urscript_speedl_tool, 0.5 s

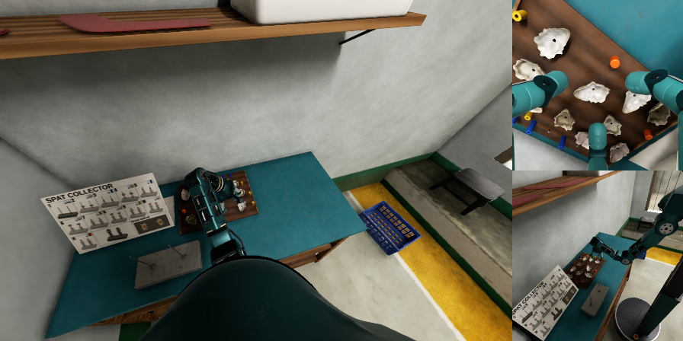R -135 685 390, -2 100 7, -91 1 -42, 58, tips 0 -38 153, 32 18 153, -32 19 153. Base. Camera 862, 0 77 64, 100 0 0

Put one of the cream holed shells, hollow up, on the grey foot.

speedl(in_tool([-0.074, 0.219, 0.078, -0.03, 0.07, -0.36]), a=5)
rq_move(153)
set_thumb([0.000, 0.000, 0.000])
set_index([0.000, 0.000, 0.000])
set_middle([0.000, 0.000, 0.000])
set_base([0.000, 0.000, 0.000])
